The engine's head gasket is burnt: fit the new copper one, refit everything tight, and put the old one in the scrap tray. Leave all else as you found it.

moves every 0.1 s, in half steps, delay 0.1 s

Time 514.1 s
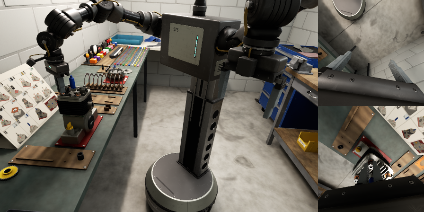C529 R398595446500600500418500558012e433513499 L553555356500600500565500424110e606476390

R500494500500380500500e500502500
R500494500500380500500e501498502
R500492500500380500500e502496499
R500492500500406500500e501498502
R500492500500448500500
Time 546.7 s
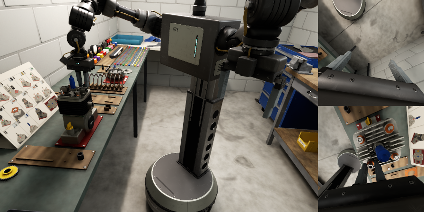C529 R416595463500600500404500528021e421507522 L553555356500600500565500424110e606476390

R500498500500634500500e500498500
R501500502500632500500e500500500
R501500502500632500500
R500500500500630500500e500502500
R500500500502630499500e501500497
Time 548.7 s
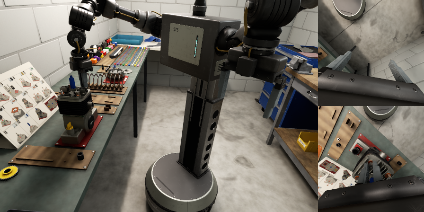C529 R417595463500600500574500433012e420509522 L553555356500600500565500424110e606476390

R498500501500454500500e506486498
R498500501500412500500
R498500501500388500500
R500500500500380500500e513474496
R500500500500380500500
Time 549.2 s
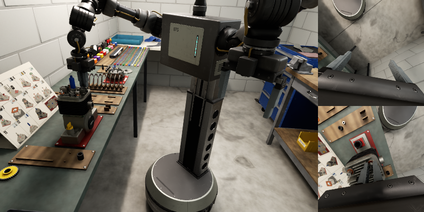C529 R417595463500600500600500495012e422505522 L553555356500600500565500424110e606476390

R500500500500380500500
R500500500500378500500
R500500500500380500500e504490499
R500500500500380500500
R500500500500380500500e500500500
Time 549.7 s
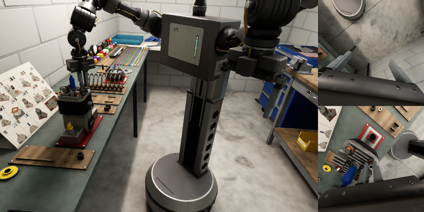C529 R417595463500600500564500577012e424502521 L553555356500600500565500424110e606476390

R500500500500380500500
R500500500500380500500e497504503
R500500500500380500500
R500500500500380500500e497504503
R500500500500382500500e497504503
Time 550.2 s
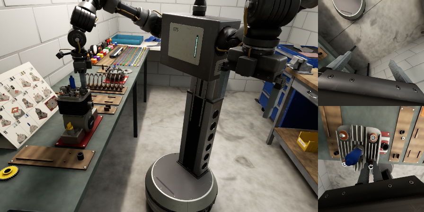C529 R417595463500600500467500594012e424501520 L553555356500600500565500424110e606476390

R500498500499380498500
R500498500499380498500e503494501
R500496500500380500500e501498502
R500496500500380500500
R500494500500380500500e501498502
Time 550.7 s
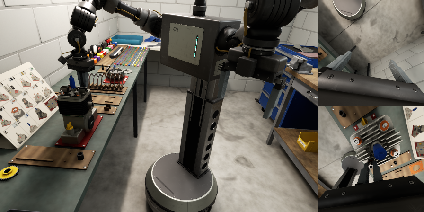C529 R417595463500600500402500522012e424501521 L553555356500600500565500424110e606476390

R500494500498378501500
R498492501500386500500e497502505
R498492501500424500500
hold
R500500500500494500500
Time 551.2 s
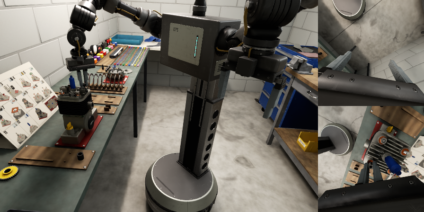C529 R416594463500600500419500442012e424501521 L553555356500600500565500424110e606476390

R500502500
hold
R501492502
R501476502
R498458513500518500500
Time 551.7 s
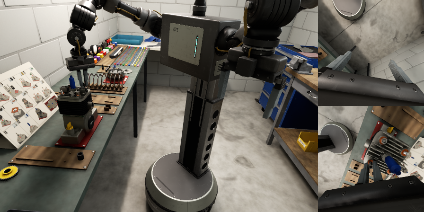C529 R416593463500600500419500441012e424501521 L553555356500600500565500424110e606476390

R493448536500548500500
R488454567500578500500
R481476597500594500500
R479494616500600500500
R477502621500602500500e473510618
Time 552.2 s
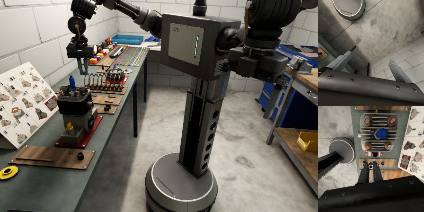C529 R413584480500600500400500500012e419498540 L553555356500600500565500424110e606476390

R478508619500604500500
R479522616502604499500
R482546605502606499500
R484572587502606499500
R488596561502606499500e481564550
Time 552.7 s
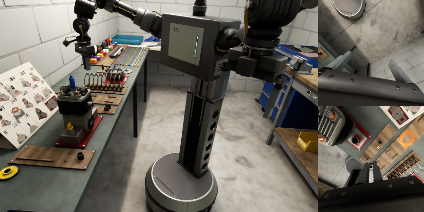C529 R408592507500600500437500578012e414507565 L553555356500600500565500424110e606476390

R492612534500604500500e481568519
R496618514500594500500e481570500
R499620504500576500500e482574489
R500620500500552500500e484572484
R502620499e487572479
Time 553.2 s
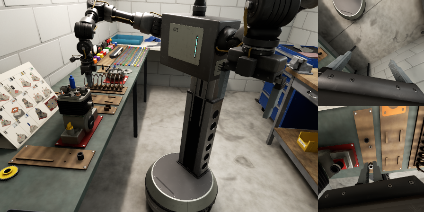C529 R407618512501600501500499600012e410521567 L553555356500600500565500424110e606476390

R500620500e490584482
R500614500499500503500e492588488
R500598500e499572490
R500572500
R500550500
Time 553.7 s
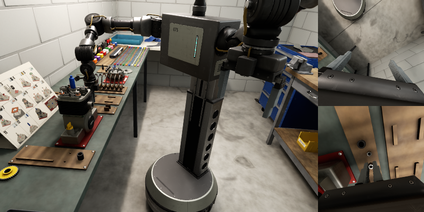C529 R407646512500600500507500600012e408540562 L553555356500600500565500424110e606476390

R502532499
R500520500
R500508500
hold
hold
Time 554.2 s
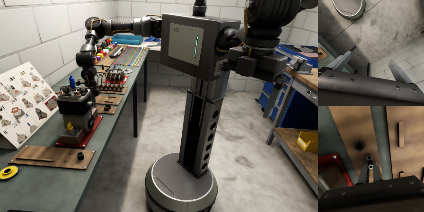C529 R407651512500600500507500600012e408545561 L553555356500600500565500424110e606476390

R501502502499500498510
hold
hold
hold
R500498500
R500482500
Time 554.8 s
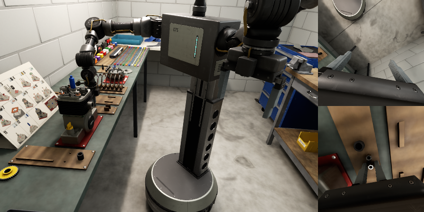C529 R407652512500600500507500600022e408545561 L553555356500600500565500424110e606476390

R500462500
R500434500
R500412500
R500394500
R502386499502504499500e505430515
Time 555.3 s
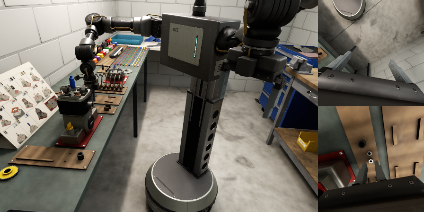C529 R407640512500600499507501600022e408538564 L553555356500600500565500424110e606476390

R501382497502528499500e507428515
R499380498502558499500e510426518
R500382500500578500500e515422514
R499382496500586500500e519416506
R496384482502590499500e521412487
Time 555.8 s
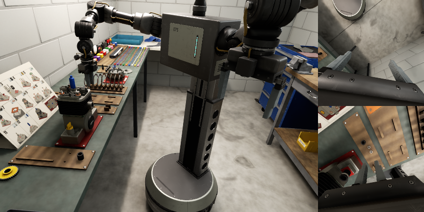C529 R407612512500600500538500592022e410521569 L553556356500600500565500424110e606476390

R495390464501592497500e525410467
R489410434502592499500e520426439
R483432411500592500500e518442414
R480458393500592500500e515462392
R478480387500590500500e515482386
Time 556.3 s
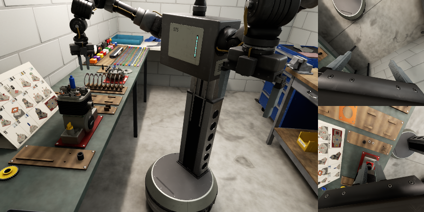C529 R405587500500600500592500539022e415502559 L553555356500600500565500424110e606476390

R479494385500590500500
R479504385500592500500e519514378
R480520395500588500500e520524386
R483538411500578500500e516536402
R489548440498550501500e507540437
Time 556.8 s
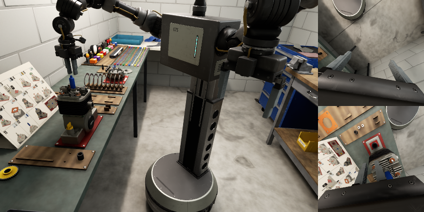C529 R400586473500600501593500464022e420502529 L553555356500600500565500424110e606476390

R493548471
R496540493
R499530503
R501518502
hold
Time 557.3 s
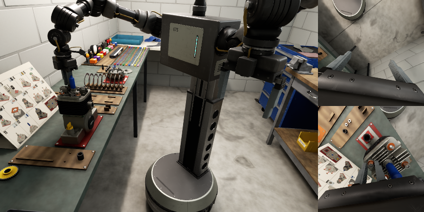C529 R399596464500600500583500444022e420509520 L553555356500600500565500424110e606476390

hold
hold
hold
R499496503
R499496503500500500478
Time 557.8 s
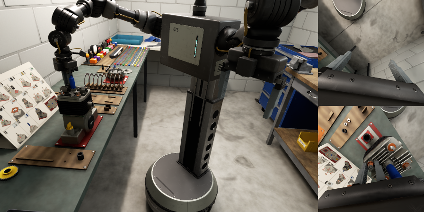C529 R399597464500600500583500444022e420510520 L553555356500600500565500424110e606476390

R500496500
hold
hold
R498498501500492500500
R498498501500452500500
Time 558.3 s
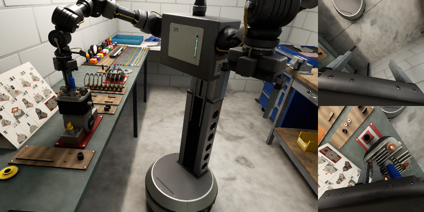C529 R399596464500600500583500444012e420510521 L553555356500600500565500424110e606476390

R498498501501406502500
R498498501501378502500
R500498500500370500500e505492496
R500498500500370500500
R500498500500370500500e499502503
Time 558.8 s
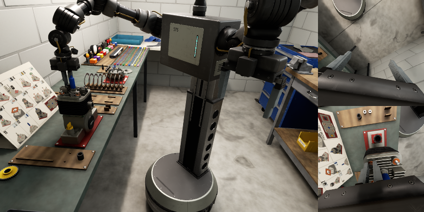C529 R399596464500600500599500514012e422507520 L553555356500600500565500424110e606476390

R500498500500372500500e498504501
R500498500500372500500
R500498500498372501500e501496502
R500498500498370501500e497504503
R501498502500370500500e497504503
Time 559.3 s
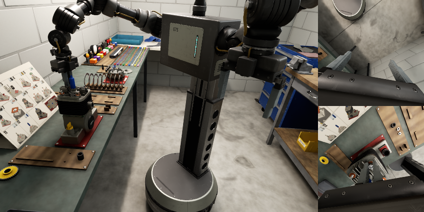C529 R399596464500600500522500598012e422507520 L553555356500600500565500424110e606476390

R501498502500370500500e501498502
R501498502500370500500e500500500
R501498502500372500500e499502503
R501498502500372500500
R501498502500372500500e501498502
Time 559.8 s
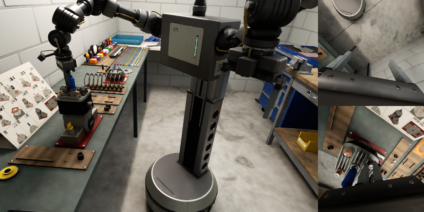C529 R399596464500600500430500571012e421508520 L553556355500600500565500424110e606476390

R501498502500372500500
R501498502500372500500e499500503
R499498503500370500500e499500503
R499498503500370500500e497504503
R499498503500372500500
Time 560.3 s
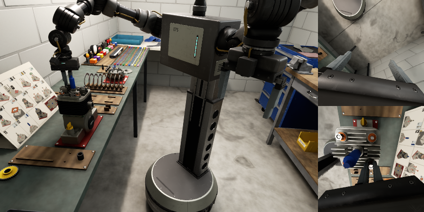C529 R399596464500600500405500470012e422507520 L553555356500600500565500424110e606476390

R499498503500380500500
R499498503500420500500
hold
hold
R499498503500500500500
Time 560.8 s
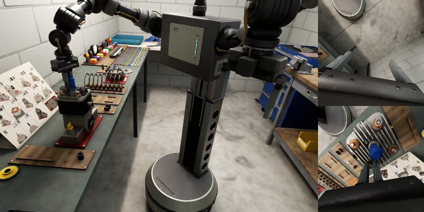C529 R399596464500600500455500411012e423505519 L553556356500600500565500424110e606476390

hold
R499498503500500500510
R499498503500502500509
hold
R500500500
R500500500500526500500
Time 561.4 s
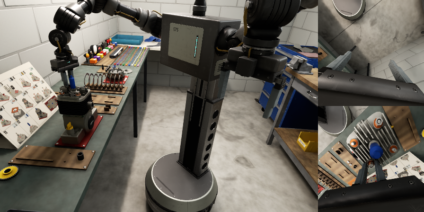C529 R399596465500600500455500411021e423505519 L553555356500600500565500424110e606476390

R500500500500574500500
R500500500500614500500
R500500500500630500500
R500502500500630500500
R500500500500630500500e492518502
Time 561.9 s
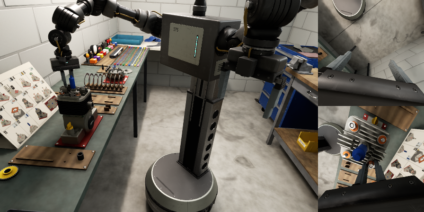C529 R399596464500600500410500456021e421509520 L553555356500600500565500424110e606476390

R500500500500630500500e498508501
R502500499500632500500e500502500
R503500501500630500500e500500500
R501498502500632500500e499500498
R499500503500630500500e500500500
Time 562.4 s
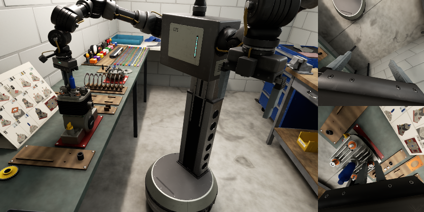C529 R399596464500600500421500562021e420511521 L553555356500600500565500424110e606476390

R500500500500632500500e500500500
R500500500500630500500e500500500
R500500500500630500500e500500500
R500500500500632500500e502498499
R500500500500632500500e500502500
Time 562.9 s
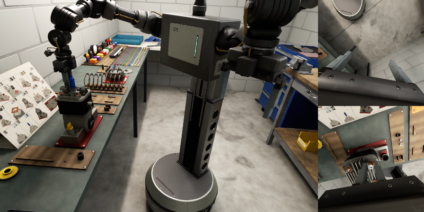C529 R399596464500600500521500598021e420511521 L553555356500600500565500424110e606476390

R500500500500630500500e500500500
R500500500500632500500e500500500
R501500502500630500500e500500500
R502500499500630500500e500500500
R500500500499632498500e500498500
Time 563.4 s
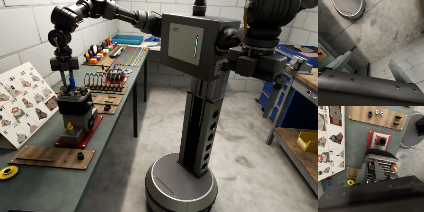C529 R399596464500600500597500524021e420511520 L553555356500600500565500424110e606476390

R500500500499632498500e500500500
R501500502500624500500e501498502
R500498500500610500500
R500498500500578500479
R500500500500540500500
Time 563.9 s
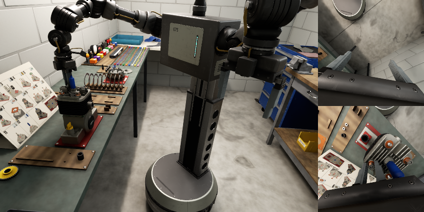C529 R399596464500600500568500427021e420511521 L553555356500600500565500424110e606476390

R500500500
hold
R498500501500474500500
R498500501500428500500e508480498
R498500501500388500500
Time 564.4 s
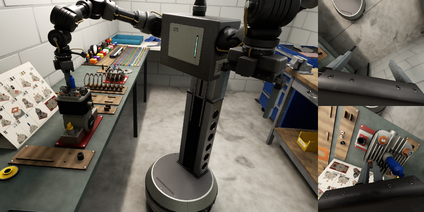C529 R399596464500600500558500419012e419512521 L553555356500600500565500424110e606476390

R500500500500372500500
R500500500500372500500
R500500500500374500500e504490501
R500500500500372500500
R500500500500372500500e499504503
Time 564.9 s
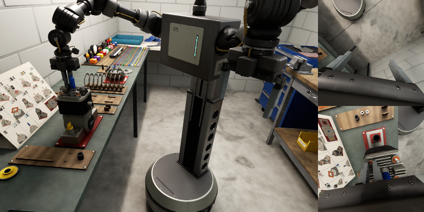C529 R399596464500600500600500507012e422507520 L553555356500600500565500424110e606476390

R500500500500372500500
R501500502500372500500e499500503
R501500502500372500500e499500503
R501500502500372500500e497502505
R501500502500372500500e501500502
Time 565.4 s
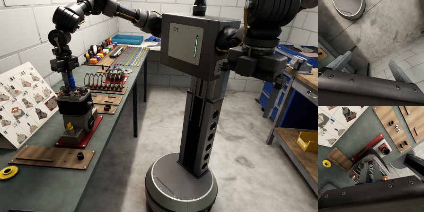C529 R399596464500600500530500595012e422507520 L553555356500600500565500424110e606476390

R501500502500372500500e500502500
R501500502500372500500e498502501
R501500502499372498500
R501500502500372500500e500500500
R501500502500372500500e498506501
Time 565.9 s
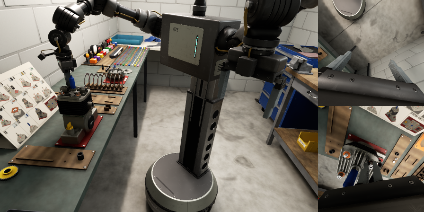C529 R399596464500600500437500578012e422507520 L553555356500600500565500424110e606476390

R501500502500372500500
R501500502500372500500e500498500
R501500502500372500500e499502498
R501500502500372500500e498502501
R499500503500372500500e500500500
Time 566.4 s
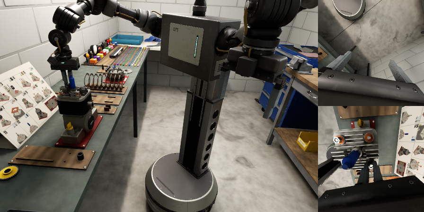C529 R399596464500600500402500480012e422507520 L553555356500600500565500424110e606476390

R499500503500372500500
R499500503500400500500
R499500503500446500500
hold
R499500503500498500500
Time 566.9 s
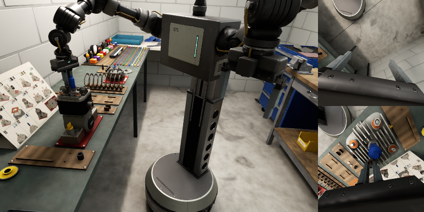C529 R399596464500600500454500411012e423505520 L553556356500600500565500424110e606476390

hold
R499500503500500500510
R499500503500500500509
hold
R500500500500502500500
R500498500500510500500
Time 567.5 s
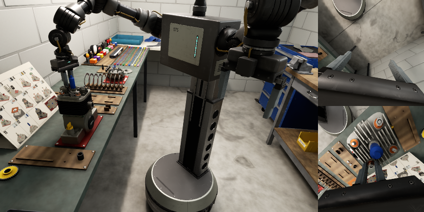C529 R399596465500600500455500410021e423505520 L553555356500600500565500424110e606476390

R500500500500550500500
R500500500500596500500
R500500500500624500500
R500500500500632500500
R500500500500632500500
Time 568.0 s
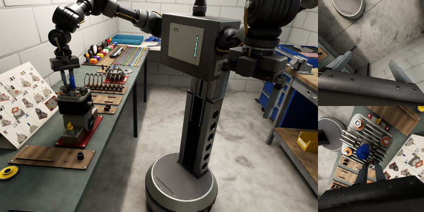C529 R399596464500600500416500446021e421508520 L553555356500600500565500424110e606476390

R500500500500630500500e494512502
R500500500500632500500e500498500
R502500499500630500500
R503500501500630500500e500502500
R500500500500632500500e502496499
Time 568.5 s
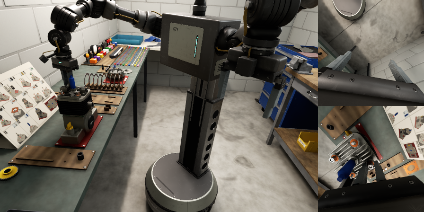C529 R399596464500600500415500552021e420511521 L553555356500600500565500424110e606476390

R498500501500632500500e503492497
R500500500500632500500e501498497
R500500500500632500500e500502500
R500500500500632500500e500502500
R501500502500632500500e500500500
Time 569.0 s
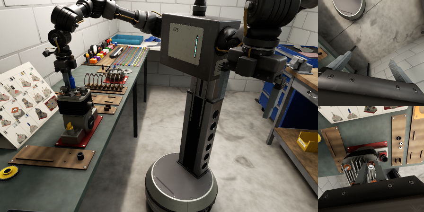C529 R399596464500600500510500599021e420511521 L553555356500600500565500424110e606476390

R501500502500632500500e500500500
R500498500500632500500e500502500
R500498500499630498500e500500500
R500500500499632498500e501496497
R500500500500632500500
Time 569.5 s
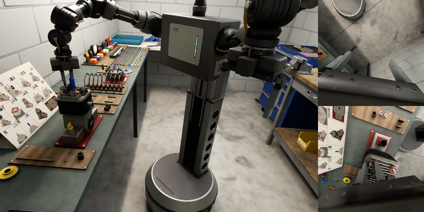C529 R399596464500600500594500535021e420511521 L553555356500600500565500424110e606476390

R500500500500630500500e500500500
R501500502500628500500e502494499
R500500500500618500500
R502500499500598500479e498506501
R501500502500558500500
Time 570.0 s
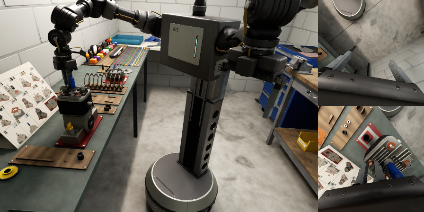C529 R399596464500600500574500433021e420511521 L553555356500600500565500424110e606476390

R500498500500522500500
hold
R498498501500492500500
R500498500500452500500
R500498500500406500500
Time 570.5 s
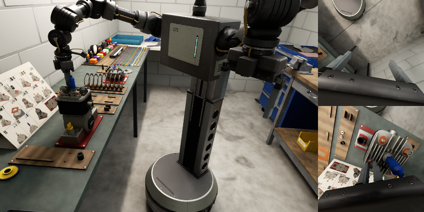C529 R399596464500600500556500417012e420512521 L553555356500600500565500424110e606476390

R500498500500380500500
R501498502500372500500
R499498503500372500500
R499498503500372500500e503492497
R501498502500370500500
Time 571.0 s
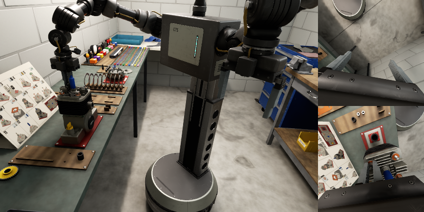C529 R399596464500600500600500495012e421508520 L553555356500600500565500424110e606476390

R500498500500372500500e501498497
R500498500500372500500e500500500
R500498500500372500500
R501498502500372500500e500498500
R501498502500372500500e499504503
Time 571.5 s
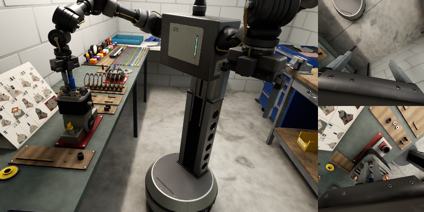C529 R399596464500600500549500587012e422507520 L553555356500600500565500424110e606476390

R501498502500372500500e499504503
R501498502500372500500e502498499
R501498502500372500500e500500500
R501498502500372500500e498502501
R501498502500372500500
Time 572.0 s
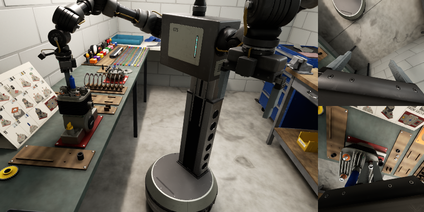C529 R399596464500600500437500578012e422507520 L553555356500600500565500424110e606476390

R501498502500372500500e501496502
R501498502500372500500e499500504
R501498502500372500500
R501498502500372500500e500500500
R501498502500372500500e498504501
